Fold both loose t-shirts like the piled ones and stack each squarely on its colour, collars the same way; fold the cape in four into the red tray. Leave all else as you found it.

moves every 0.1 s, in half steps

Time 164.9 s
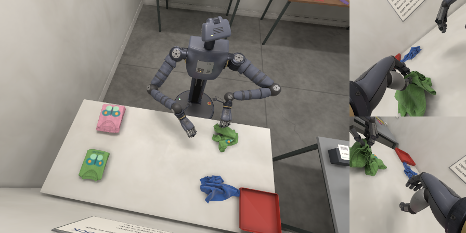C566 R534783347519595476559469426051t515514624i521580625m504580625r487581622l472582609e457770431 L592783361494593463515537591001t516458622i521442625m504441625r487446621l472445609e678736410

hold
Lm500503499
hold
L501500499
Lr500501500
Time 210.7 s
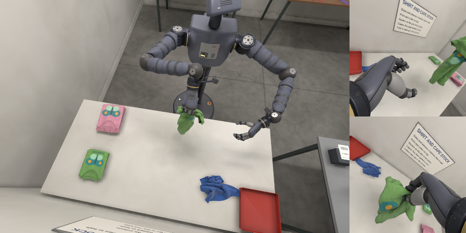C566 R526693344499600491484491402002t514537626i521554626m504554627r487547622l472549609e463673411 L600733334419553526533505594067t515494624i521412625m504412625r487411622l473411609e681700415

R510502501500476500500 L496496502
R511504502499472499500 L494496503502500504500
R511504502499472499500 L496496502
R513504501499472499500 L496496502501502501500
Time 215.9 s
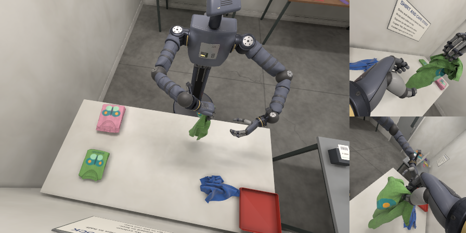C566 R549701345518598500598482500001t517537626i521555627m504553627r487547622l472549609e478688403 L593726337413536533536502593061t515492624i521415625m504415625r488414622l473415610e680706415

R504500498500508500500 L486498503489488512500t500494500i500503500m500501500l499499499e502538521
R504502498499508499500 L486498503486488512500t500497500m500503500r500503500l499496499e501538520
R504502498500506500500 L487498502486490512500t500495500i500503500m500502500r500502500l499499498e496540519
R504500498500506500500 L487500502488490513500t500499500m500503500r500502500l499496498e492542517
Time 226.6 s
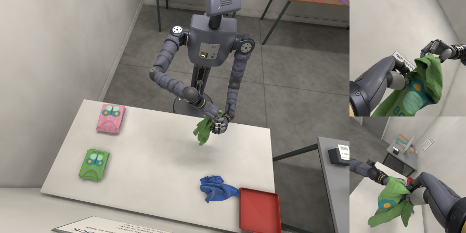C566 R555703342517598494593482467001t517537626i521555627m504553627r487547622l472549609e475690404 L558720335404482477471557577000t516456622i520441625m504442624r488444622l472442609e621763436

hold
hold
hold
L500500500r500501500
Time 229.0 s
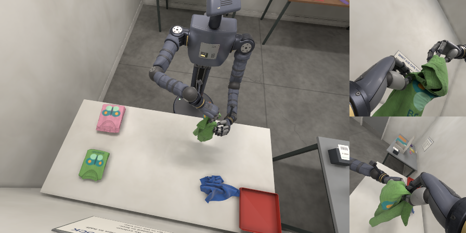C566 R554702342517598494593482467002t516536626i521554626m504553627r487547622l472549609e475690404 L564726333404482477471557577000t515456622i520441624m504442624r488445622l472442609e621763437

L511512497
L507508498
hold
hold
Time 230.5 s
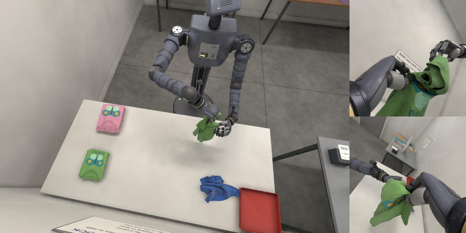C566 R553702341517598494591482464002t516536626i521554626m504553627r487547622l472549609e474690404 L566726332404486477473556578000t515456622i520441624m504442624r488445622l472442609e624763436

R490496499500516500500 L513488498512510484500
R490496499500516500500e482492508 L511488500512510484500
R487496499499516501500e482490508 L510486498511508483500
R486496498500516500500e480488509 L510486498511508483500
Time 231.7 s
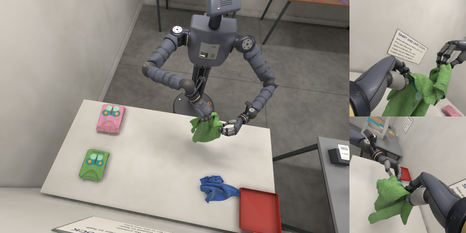C566 R545701340513598488573482434002t516536626i521554626m504553627r487547622l472549609e464686409 L572720331404527498508536593000t515456622i520441624m504442624r488445622l472442609e670726416

R484498499500516500500 L508486497511508483500
R484498499500516500500 L507486496512510484500
R484498499500516500500 L507484496514510483500
R486498498500516500500 L507484496512508481500
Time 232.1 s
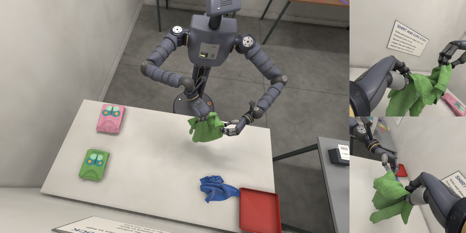C566 R542700339512598487564482425002t515536626i521554626m504553627r487547622l472549609e462685410 L574718331408538508519525595000t515456622i520442624m504442624r488445622l472442609e674712411

R486500498500516500500 L507486496511508483500
R484500499500516500500 L507486496511508483500
R484498499500516500500 L507484496504506481500
R484498499499516499500 L506484497494502480500i500505499e503460491
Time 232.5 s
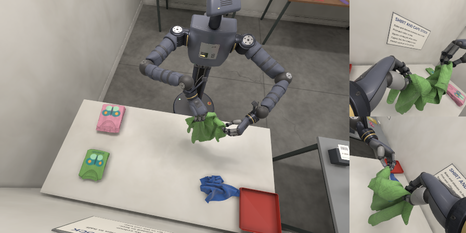C566 R539700339510598485554482418002t515536626i521554626m504553627r487547622l472549609e460684412 L575715330414549514526518595000t515456622i520442624m504442624r488445622l472442609e674702407

R483500498500518497500 L503484500491502480500e503456491
R483500498500518497500 L503482500491502480500t501493498e501462493
R484500499500516497500 L504484498492502479500i500505498m500502499l500501500
R483498498500516497500 L504484498492502479500i500506498
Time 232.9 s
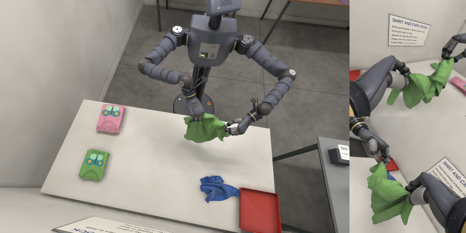C566 R535700338511598484543481412002t515536626i521554626m504553627r487547622l472549609e458684413 L577712330423563511530519593000t515456622i521442625m504442624r488445622l472443609e675694406

R482500499500516497500 L503482497492502482500r500501500
R482500499500516497500 L503482497492502482500t501493497
R482500499500518497500 L503482497491502480500
R483498498500518497500 L501482499491500480500
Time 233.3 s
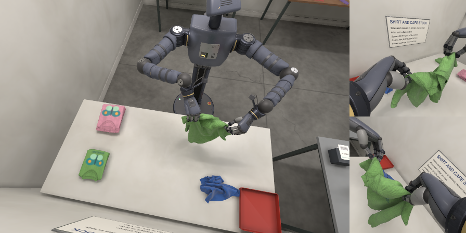C566 R531700338511598482530480407002t515536626i521554626m504553627r487547622l472549609e457684414 L578709329433574508534521592000t516456622i521442625m504443624r488446622l472443609e674689405

R483498498500516497500 L503482497491500480500
R480500498500516497500 L503482497491502480500
R480500498500518497500 L501482496492502482500
R480500498500518497500e492492506 L500482497494502480500e494490495
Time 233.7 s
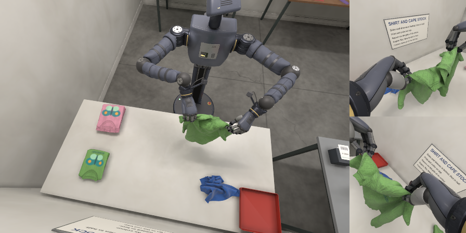C566 R527700337511598481518479404002t515536626i521554626m504553627r487547622l472549609e455684415 L579706328444583504537521590000t516456622i521442625m504443624r488446622l472443609e672684403

R480500498500516497500 L500482497492502479500e490472493
R482500499500514497500 L501484499492502482500
R489500500501510499500 L503486497494500489500
R497496500500504500500
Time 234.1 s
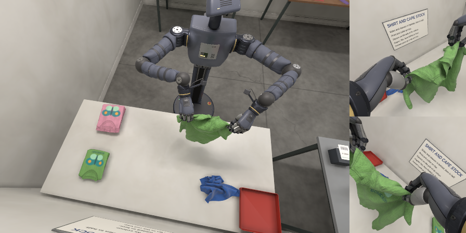C566 R524700337511597480509479403002t515536626i521554626m504553627r487547622l472549609e454684416 L579703327453588500540521589000t516456622i521442625m504443624r488446622l472443609e671680402

hold
hold
R500500500
L499500501
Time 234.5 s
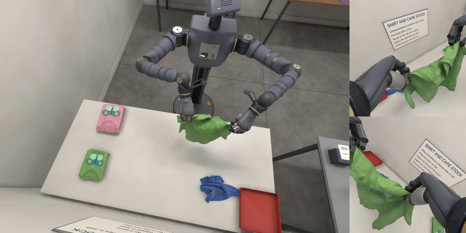C566 R524700337511597480509479403002t515536626i521554626m504553627r487547622l472549609e454684416 L579703327453588500540521589000t516456622i521442625m504443624r488446622l472443609e670679402

L497500503
L497500503
hold
hold
hold
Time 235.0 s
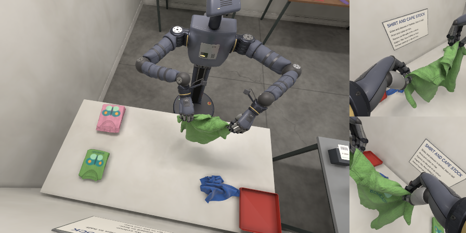C566 R524700337511597480509479403002t515536626i521554626m504553627r487547622l472549609e454684416 L579703327453588500540521589000t516456622i521442625m504443624r488446622l472443609e670680402

hold
hold
hold
hold
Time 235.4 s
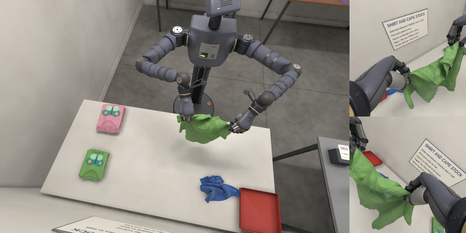C566 R524700337511597480509479403002t515536626i521554626m504553627r487547622l472549609e454684416 L579703327453588500540521589000t516456622i521442625m504443624r488446622l472443609e670680402

hold
hold
hold
hold
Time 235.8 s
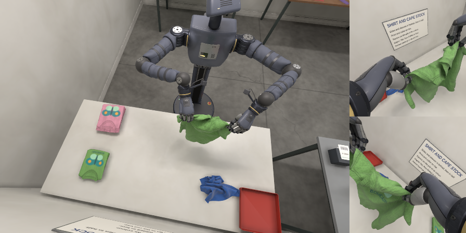C566 R524700337511597480509479403002t515536626i521554626m504553627r487547622l472549609e454684416 L579703327453588500540521589000t516456622i521442625m504443624r488446622l472443609e670680402

hold
hold
hold
hold
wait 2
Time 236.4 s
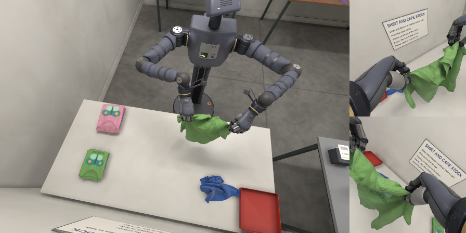C566 R524700337511597480509479403002t515536626i521554626m504553627r487547622l472549609e454684416 L579703327453588500540521589000t516456622i521442625m504443624r488446622l472443609e670680402

hold
hold
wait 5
R484500488497502500500t501514496 L487498488497498497500
R468500473496502502500t502519494i499489497m500493497 L475498474494496495500
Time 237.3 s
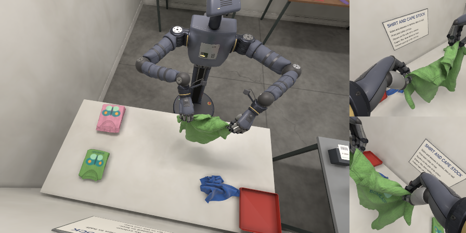C566 R523700336510597479509478403002t514536626i521554626m504553627r487547622l472549609e454684416 L578703326454589499540521589000t516456622i521442625m504443624r488446622l472443609e669679401

R461500466496502502500t502521493i499488496m500492496e490500507 L469498466493496493500
R459500464496504502500e494498503 L468498464493494493500
R461500466496504502500e493502504 L469498466493494493500
R464502469496502502500e496502504 L471498467491494495500
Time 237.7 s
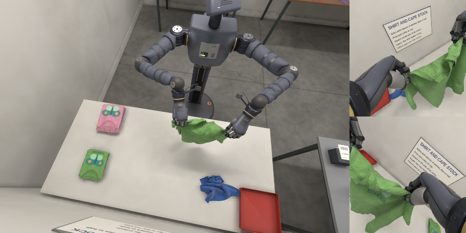C566 R514700328509597476507476403001t514537626i522553626m503553627r487547622l472549609e453684417 L571703318458591493538524589000t516456622i521442625m504443624r488446622l472443609e662677395

R465500470493502502500 L472496465491494495500
R464498469493504502500 L471496467493494493500
R462498467496504502500 L471496467493494493500
R462500467496504502500 L471498467491494495500
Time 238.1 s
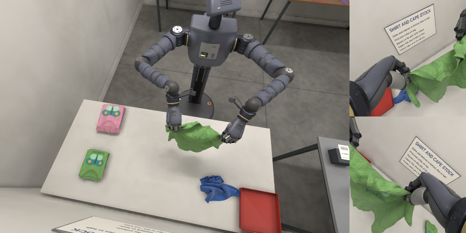C566 R507700321507596472505472404001t514537626i522553626m503553627r487547622l472549609e452685417 L565702311463592487535527590000t516456622i521442625m504443624r488446622l472443609e653675391

R462500467496504502500 L471498467491494495500
R465498467494504500500 L471498467493496493500
R465500467493502502500 L471496467493496493500
R464500469494502503500 L471496467491494495500
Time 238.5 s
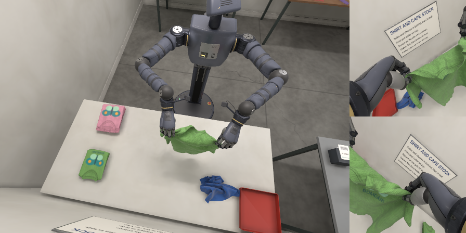C566 R499700313506595469503468405001t514537626i522553626m503553627r487547622l472549609e453686417 L559702303468593481534530589000t516456622i521442625m504443624r488446622l472443609e644674387

R462500467496504502500 L471496467491494495500
R464498469496504502500 L471498467493494493500
R464500469494504503500 L472498465493494493500
R462500467493504502500 L471498467490494493500
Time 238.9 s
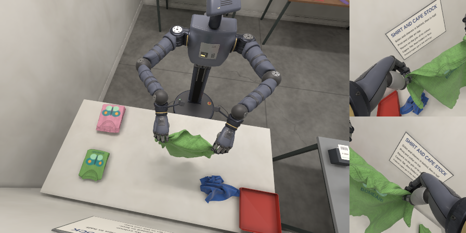C566 R490700306503594466501466406001t514537626i522553626m503553627r487547622l472549609e455686415 L553701295473593474531534589000t516456622i521442625m504443624r488446622l472443609e633674384

R462500467 L471498467490494493500
R464498469496502502500 L471498467493494493500e442492495
R464498469494504503500 L471496467493494493500
R464498469494504503500 L471496467491494495500
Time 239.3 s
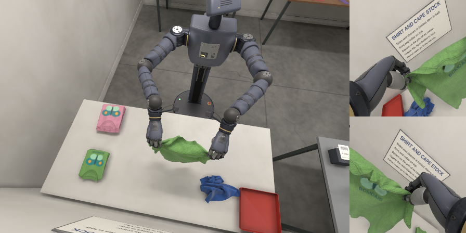C566 R482700299502593462499462407001t514537626i522553626m503553627r487547622l472549609e458686413 L547701288479592468529537588000t516456622i521442625m504443624r488446622l472443609e620673382

R464500466493504502500 L469498466491494495500
R462500467 L471498464493494493500
R464500469496504502500 L471496464493494493500
R465498470494504503500 L472498468491496495500
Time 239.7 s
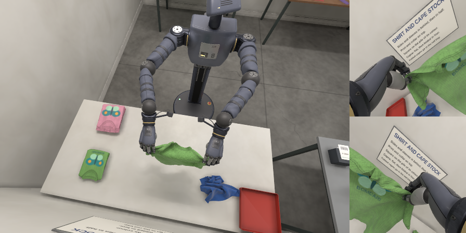C566 R474700291500591459498459409001t514537626i522553627m503553627r487547622l472549609e462685410 L540701280485591462528540587000t516456622i521442625m504443624r488446622l472443609e603674383

R480500481 L484498482
L497498494
R500496500
hold
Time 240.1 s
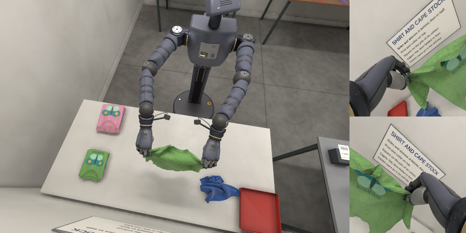C566 R471701289499591458497458409001t514537626i522553627m503553627r487547622l472549609e465684409 L538701277486591460528542586000t516456622i521442625m504443624r488446622l472443609e595676385

R501498501
hold
hold
R499502501
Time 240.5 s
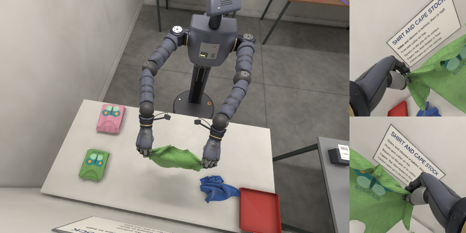C566 R471700289499591458497458409001t514537626i522553627m503553627r487547622l472549609e465684409 L538701277486591460527542586000t516456622i521442625m504443624r488446622l472443609e595676385

L503498500
hold
R499500501
hold
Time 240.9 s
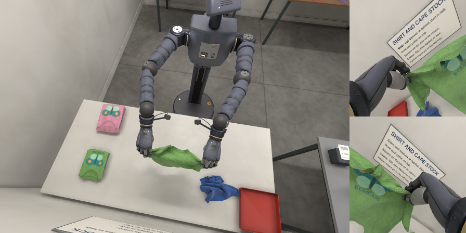C566 R472701289499591458497458409001t514537626i522553627m503553627r487547622l472549609e465685409 L538700277486591460527542586000t516456622i521442625m504443624r488446622l472443609e595676385

hold
hold
hold
hold
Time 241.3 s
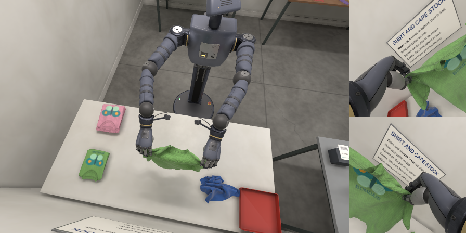C566 R471701289499591458497458409001t514537626i522553627m503553627r487547622l472549609e465685409 L538700277486591460527542586000t516456622i521442625m504443624r488446622l472443609e595676385

hold
hold
hold
hold
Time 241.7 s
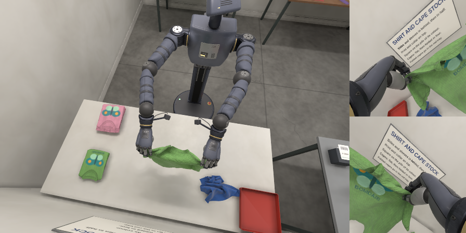C566 R471701289499591458497458409001t514537626i522553627m503553627r487547622l472549609e465685409 L538700277486591460527542586000t516456622i521442625m504443624r488446622l472443609e595676385

hold
hold
hold
hold
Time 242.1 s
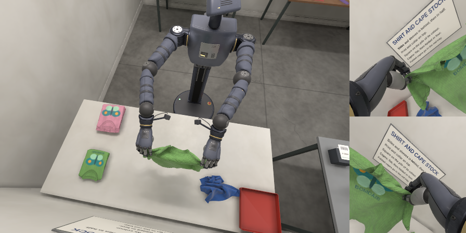C566 R471701289499591458497458409001t514537626i522553627m503553627r487547622l472549609e465685409 L538700277486591460527542586000t516456622i521442625m504443624r488446622l472443609e595676385

hold
hold
hold
hold
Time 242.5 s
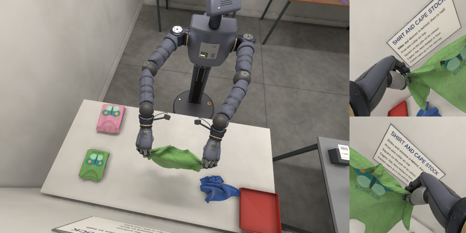C566 R471701289499591458497458409001t514537626i522553627m503553627r487547622l472549609e465685409 L538700277486591460527542586000t516456622i521442625m504443624r488446622l472443609e595676385

hold
hold
hold
hold
R506520503 L506520500
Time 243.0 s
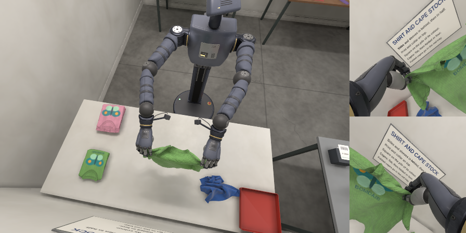C566 R471701289499591458497458409001t514537626i522553627m503553627r487547622l472549609e465685409 L538701277486591460527542586000t516456622i521442625m504443624r488446622l472443609e595676385

R510542504e489520509 L510544504
R510554507e483520509 L511554505500498500500
R512550508e483524512 L512552508
R509550514 L509548514500500500500
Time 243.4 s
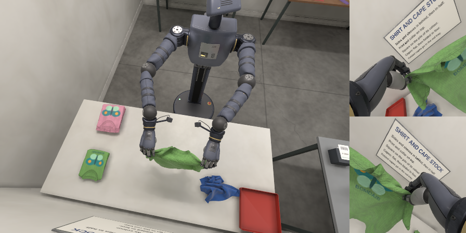C566 R474712290499591458497458409001t514537626i522553627m503553627r487547622l472549609e462689411 L541712279487590460527543586000t516456622i521442625m504443624r488446622l472443609e602679383

R506546517 L509546520
R508542521 L508544524e537506493
R506542525 L508542524
R507540531 L508540529
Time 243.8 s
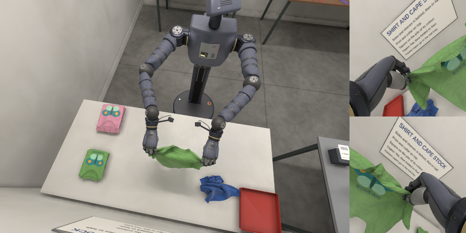C566 R475722295499591458497458409001t514537626i522553627m503553627r487547622l472549609e457696414 L542722283487590459527543586000t516456622i521442625m504443624r488446622l472443609e610682382

R505538535 L508538535
R507536539 L507538539
R507536542 L506538544
R507538545 L507538545
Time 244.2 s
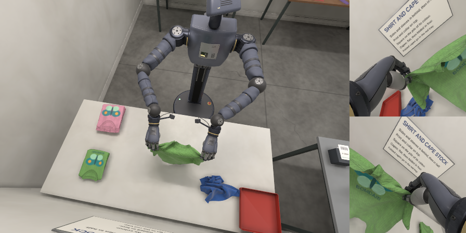C566 R477730303499591458497457410001t514537626i522553627m503553627r487547622l472549609e451701421 L543730292487590459527543586000t516456622i521442625m504443624r488446622l472443609e619685382

R506538547e470518535 L507536545
R507538545e473516535 L507538545
R507538545 L507538545
R507538542 L508540544
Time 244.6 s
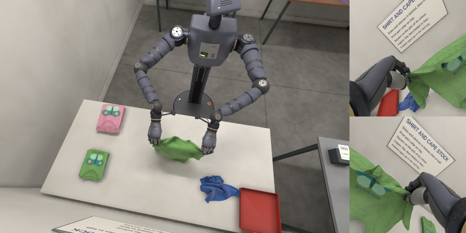C566 R478738313499591457497457410001t514537626i522553627m503553627r487547622l472549609e445706428 L545738302487590459527543586000t516456622i521442625m504443624r488446622l472443609e626689382

R507540542 L507540542e521516504
R507540542 L508540541
R507540542 L507540542501500499500
R507540542 L507540542
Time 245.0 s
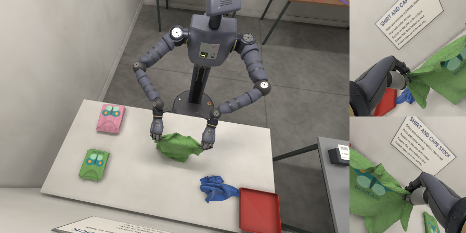C566 R480747322499591458497458410001t514537626i522553627m503553627r487547622l472549609e442711435 L546747311487591460527542586000t516456622i521442625m504443624r488446622l472443609e631693383

R507540542 L507540542
R508540544503500500500 L508540544503500500500
R508542544 L508540544e514516505
R507542545 L507540545
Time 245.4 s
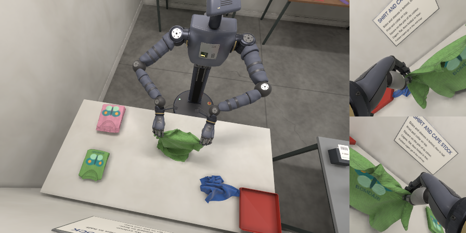C566 R482756332499591459497459409001t514537626i522553627m503553627r487547622l472549609e440716441 L548756320487591461527541587000t516456622i521442625m504443624r488446622l472443609e635698385

R507542545e490516531 L507542545
R507540545e490510529 L507542545
R508540546e492514529 L508542546
R508542546 L508542546
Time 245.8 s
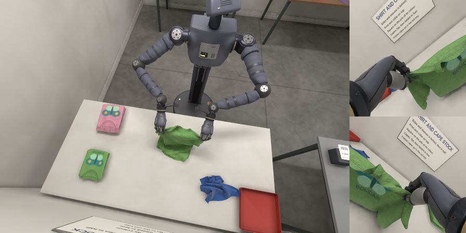C566 R483765342499591459497459409001t514537626i522553627m503553627r487547622l472549609e437719448 L549765330487591461527541587000t516456622i521442625m504443624r488446622l472443609e637704386

R508542546 L508542546501500499500
R507544545503500500500 L508544546
R508544546 L507544548503500500500e507524510
R510544548 L507544548e505524510
